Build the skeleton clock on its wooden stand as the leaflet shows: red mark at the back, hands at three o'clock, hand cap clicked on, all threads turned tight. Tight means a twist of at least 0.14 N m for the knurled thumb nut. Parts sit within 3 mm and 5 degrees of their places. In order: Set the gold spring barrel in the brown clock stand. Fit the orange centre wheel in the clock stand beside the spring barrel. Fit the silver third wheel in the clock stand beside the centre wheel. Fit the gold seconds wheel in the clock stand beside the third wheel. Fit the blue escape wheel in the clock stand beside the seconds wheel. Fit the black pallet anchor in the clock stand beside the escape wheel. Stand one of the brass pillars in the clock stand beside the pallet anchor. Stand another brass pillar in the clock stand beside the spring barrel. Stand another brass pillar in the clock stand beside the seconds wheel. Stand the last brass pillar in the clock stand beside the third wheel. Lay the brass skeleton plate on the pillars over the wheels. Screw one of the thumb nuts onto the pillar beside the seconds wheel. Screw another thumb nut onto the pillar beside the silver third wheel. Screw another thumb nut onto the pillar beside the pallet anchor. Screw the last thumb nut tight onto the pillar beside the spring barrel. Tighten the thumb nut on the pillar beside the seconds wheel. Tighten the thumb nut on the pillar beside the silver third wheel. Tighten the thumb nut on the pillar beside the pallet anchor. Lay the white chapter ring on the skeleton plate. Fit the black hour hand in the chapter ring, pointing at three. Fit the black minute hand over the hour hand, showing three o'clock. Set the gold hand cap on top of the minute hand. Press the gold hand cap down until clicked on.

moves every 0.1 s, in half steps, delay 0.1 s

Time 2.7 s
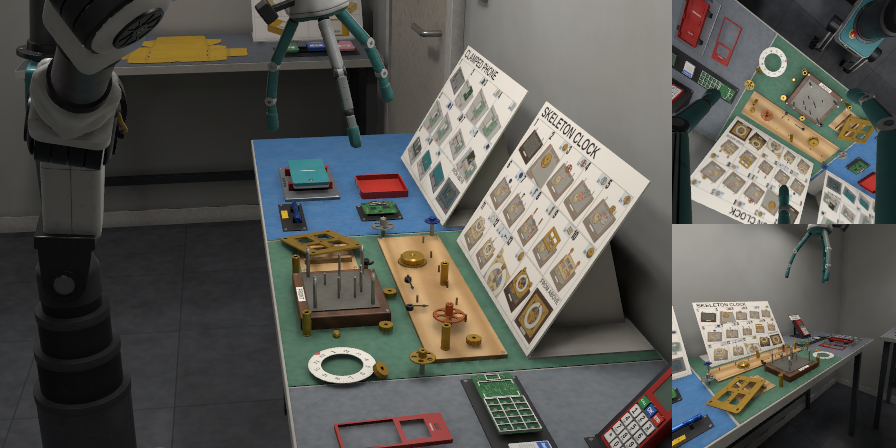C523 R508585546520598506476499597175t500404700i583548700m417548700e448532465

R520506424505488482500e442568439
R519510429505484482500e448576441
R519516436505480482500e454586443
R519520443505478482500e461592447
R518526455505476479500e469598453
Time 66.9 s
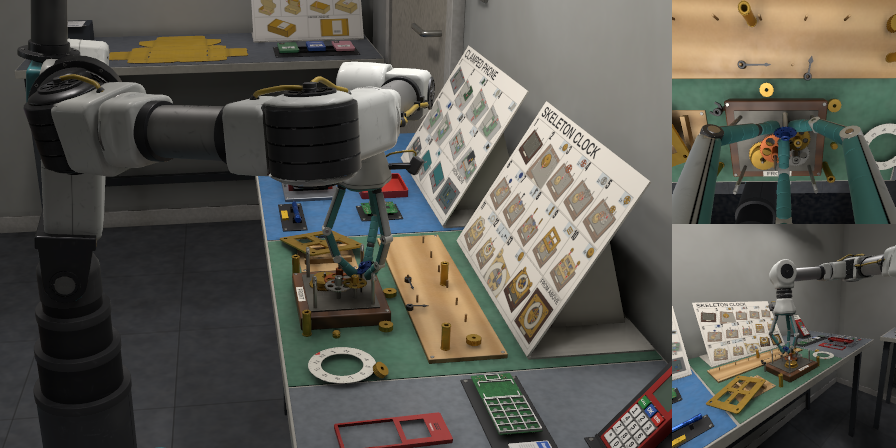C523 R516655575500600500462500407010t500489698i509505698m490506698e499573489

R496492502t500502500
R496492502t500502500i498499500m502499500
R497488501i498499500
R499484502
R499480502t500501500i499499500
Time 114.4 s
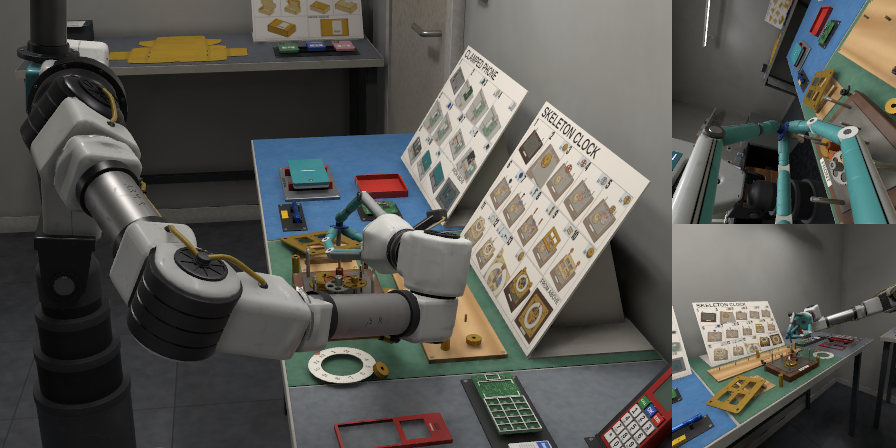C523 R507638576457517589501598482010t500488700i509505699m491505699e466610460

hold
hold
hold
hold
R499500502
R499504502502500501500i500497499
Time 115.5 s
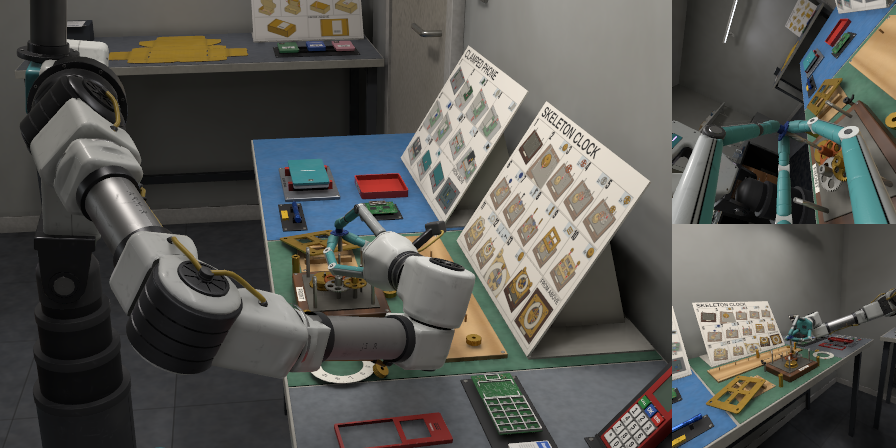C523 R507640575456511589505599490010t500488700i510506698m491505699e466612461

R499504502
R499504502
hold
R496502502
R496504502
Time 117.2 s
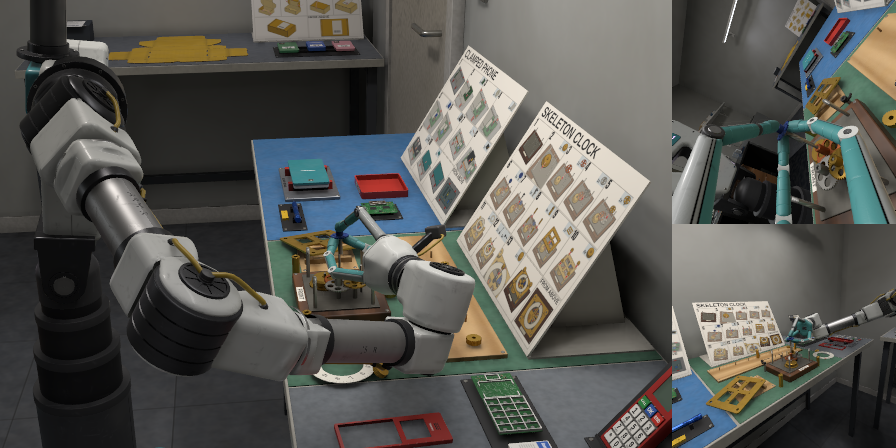C523 R507641575456511589505599490010t500487699i510505699m491505699e466613461

hold
R498498499
hold
R499502502
hold
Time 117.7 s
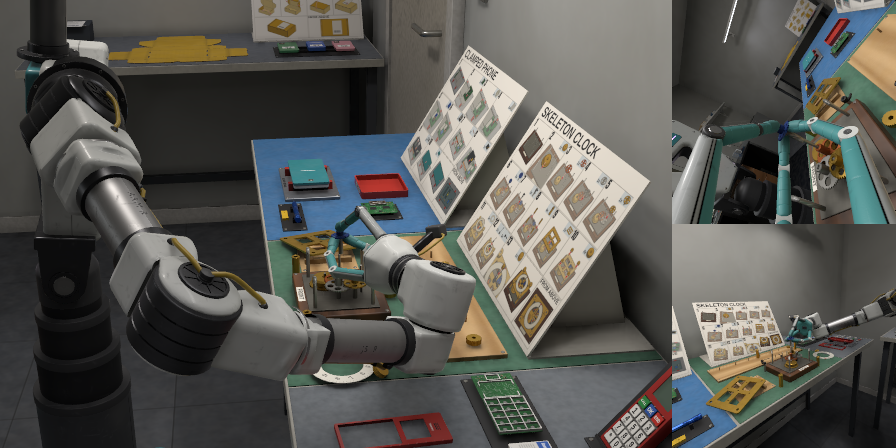C523 R507641575456511589505599490010t500487699i510505699m491505699e466613461

R496502502
R496502502
R497504501
R499506502t500508498i498497499
R499498502t500510497i497496498m503495498
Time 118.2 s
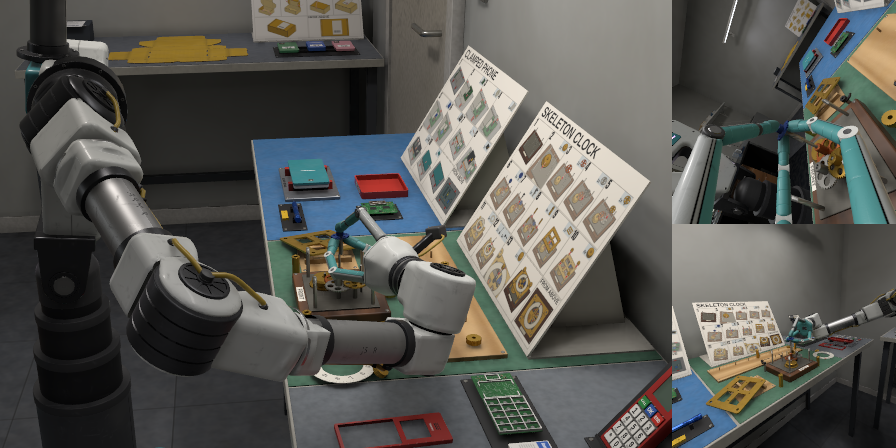C523 R507641575456511589505599491010t500487700i510505699m491504699e466613461

Rm503495498
hold
Ri498497499m503495498
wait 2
Rt500508498i500498500m501497499
R496496502
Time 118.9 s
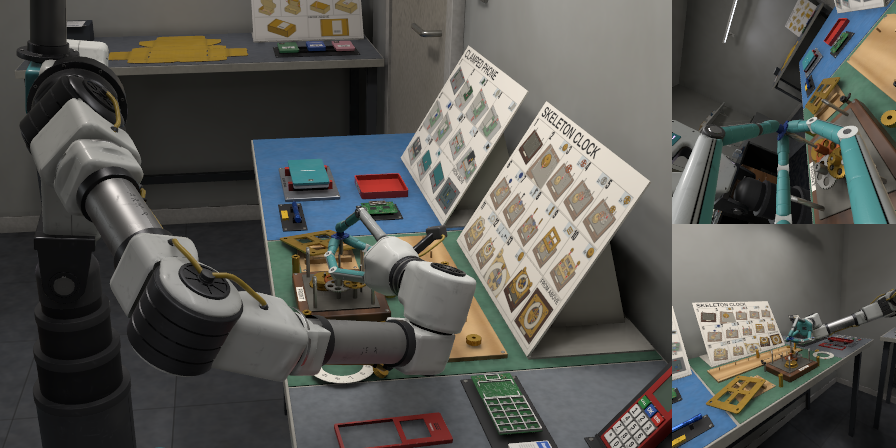C523 R507641575456511589505599490010t500487700i509505699m491504699e466613461

R496492502
R495492504
R495494504
R495496504
R495500504
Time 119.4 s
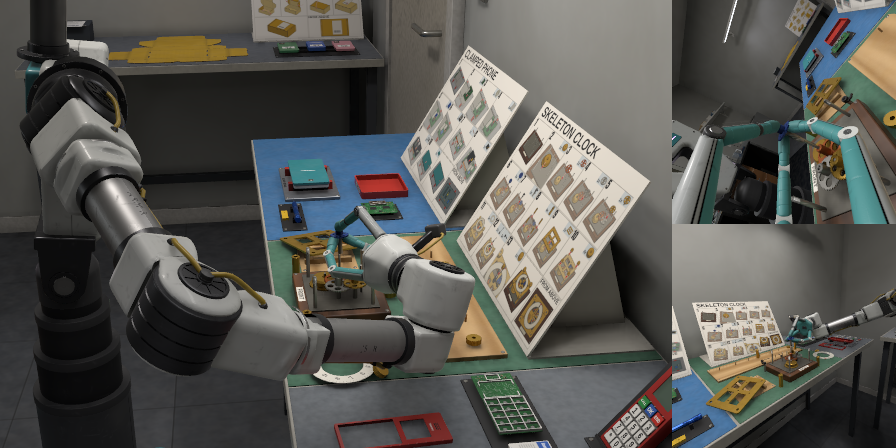C523 R507640575456511589505599490010t500488700i510506699m491505699e466613461

hold
R496502502
R499502502
R499502502
R499504502
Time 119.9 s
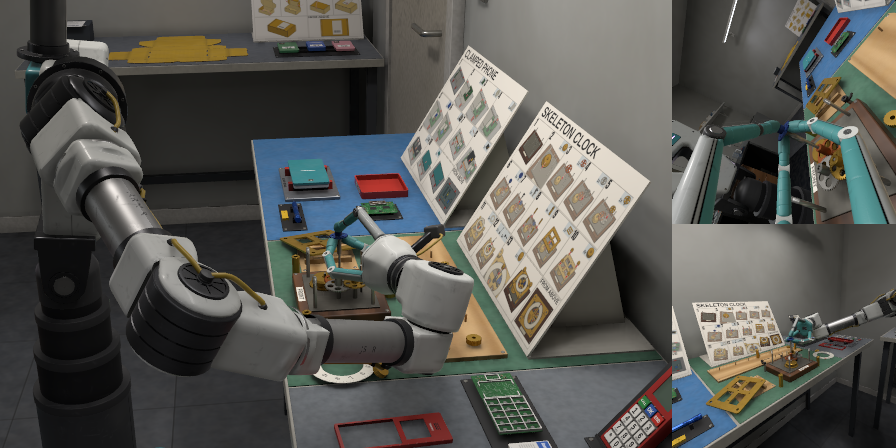C523 R507641576456511589505599490010t500488700i510506699m491505699e466613461

R497504501
R497506501
R497508501
R496510502
R498512503
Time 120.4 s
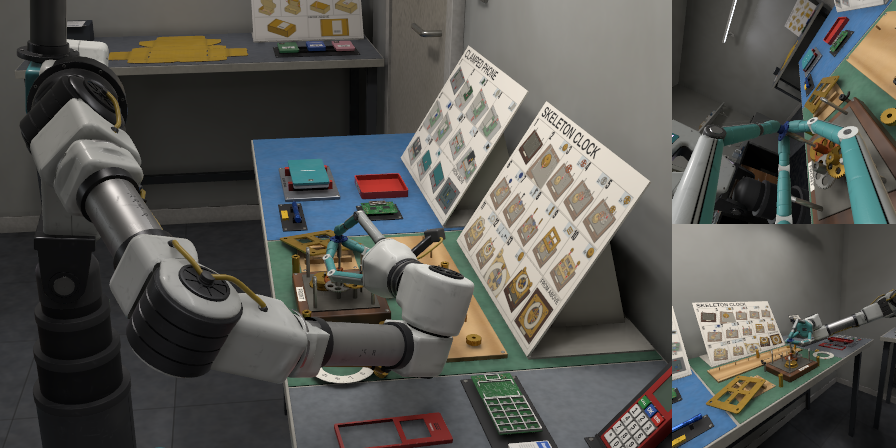C523 R507643575456511589505599490010t500488700i510506699m491506699e466614462

R498512503
R499514502
R497514501
R497512501
R496508502
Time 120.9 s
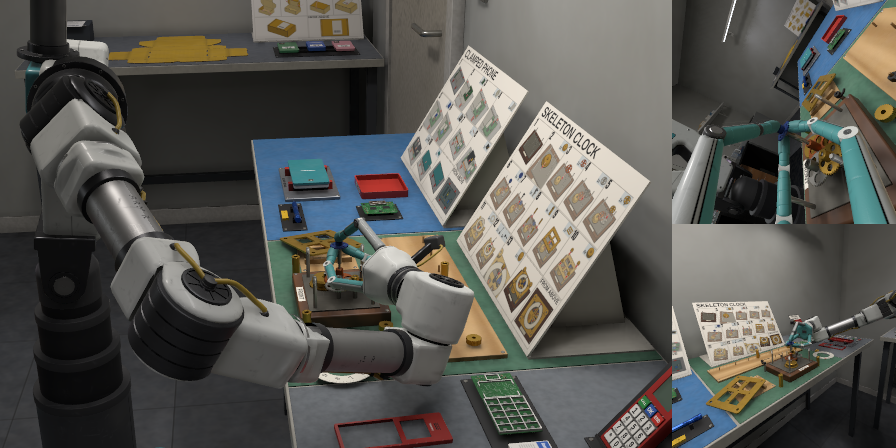C523 R507646575456511589505599491010t500488700i510506699m491505699e466615462

hold
hold
hold
Ri498496499m503495499
Rt500508497i497495498m503494498
Rt500507497i497496498
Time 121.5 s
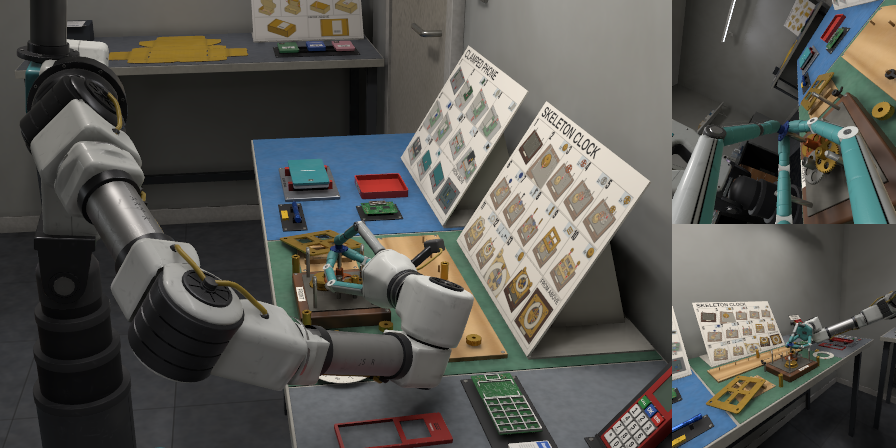C523 R507646575456511589505599490010t500488700i510506699m491505699e466615462

R498500503t500503499i499498499m501498499
Rt500499500i501500500m499500500
Ri502501500m499501500
R497500501t500498500m498501500
R501498496t500498500i503501500m497501500
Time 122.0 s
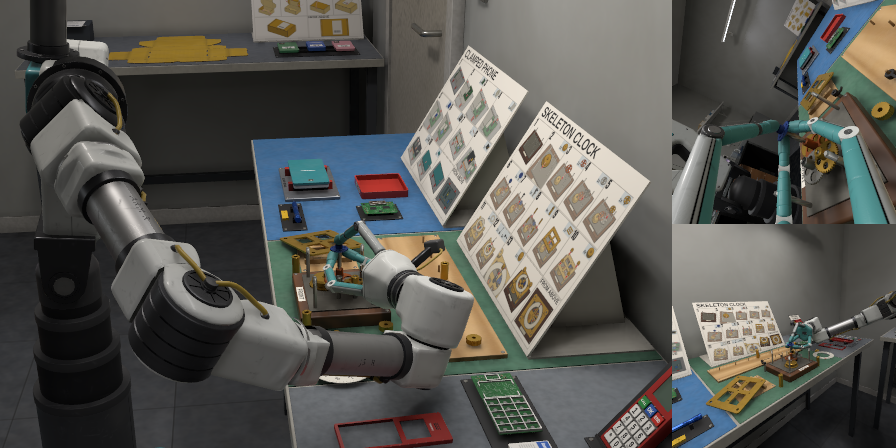C523 R507647576456511589505599490012t500486700i510506699m490506699e466615462

R506494484t500495500i504502500m495502500
R512490475t500494500i506503500m494503500
R515486467i505503501m495503501
R514478468t500498500
R511468476
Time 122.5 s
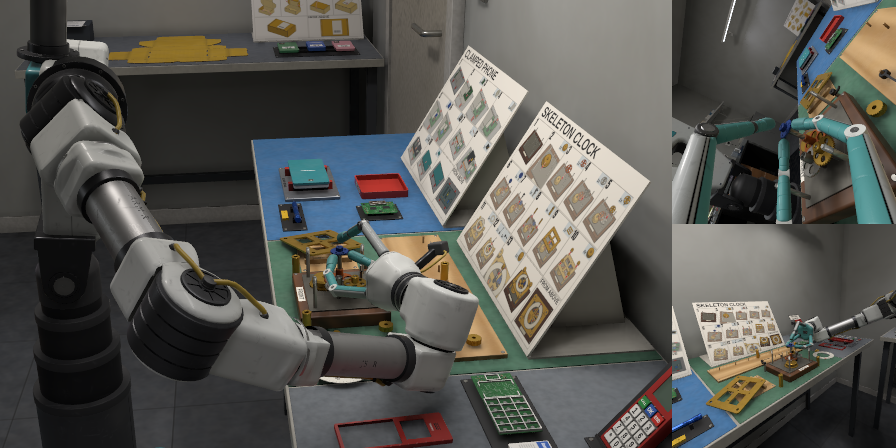C523 R509646572456511589505599490027t500479700i517510699m483510699e466614462

R506458487
R502454494
R498462499
hold
hold
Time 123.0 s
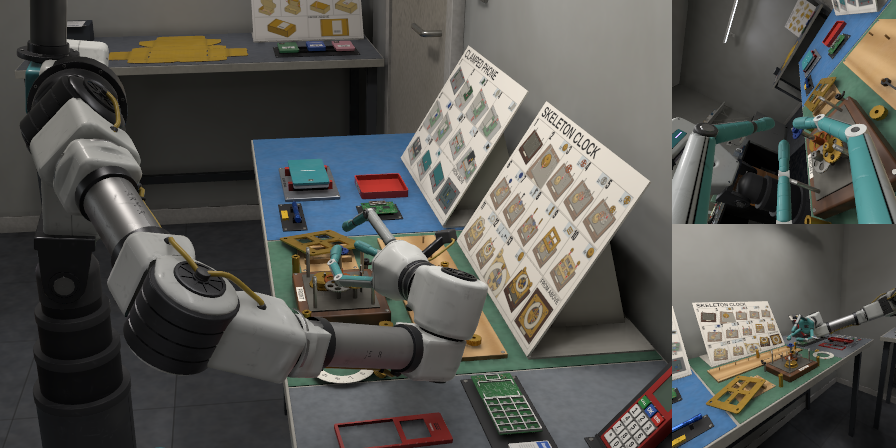C523 R510639569456511589505599490028t500479700i518510700m483510700e465612460

hold
hold
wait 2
R496492507477502502500
R493488510453504502500
R492484516433508503500
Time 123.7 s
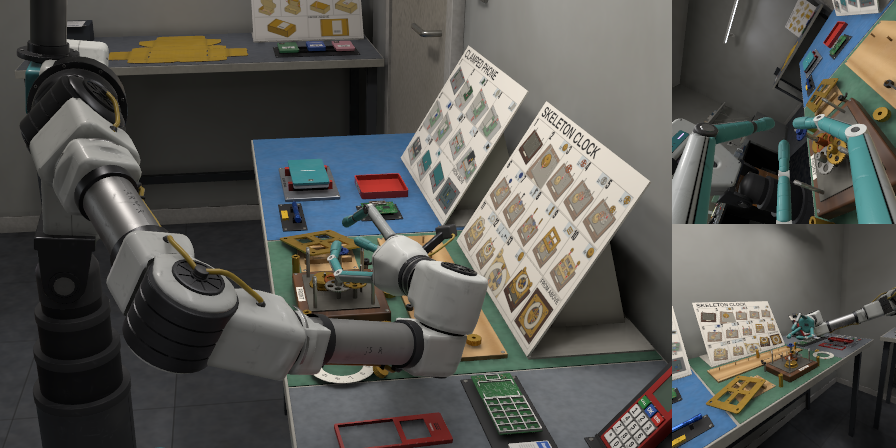C523 R510638569456515589504599486028t500479700i518510700m483510700e465609460

R491484518426512503500
R491486518424516502500
R489486519423520499500e524446504
R489486519425524498500
R490484522425526498500
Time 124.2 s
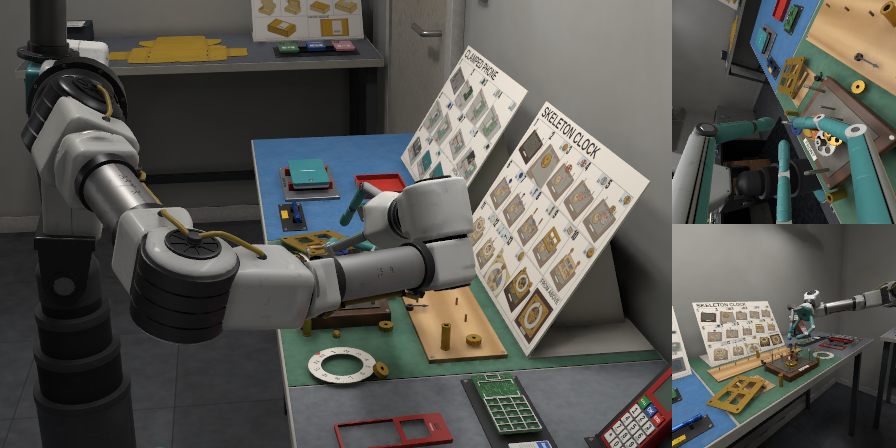C523 R509638572462555575500581441028t500479700i518510700m483510700e469599459

R490486522426530496500
R490486525426532491500
R489488524427534490500
R488488525430536486500
R488490525432538483500
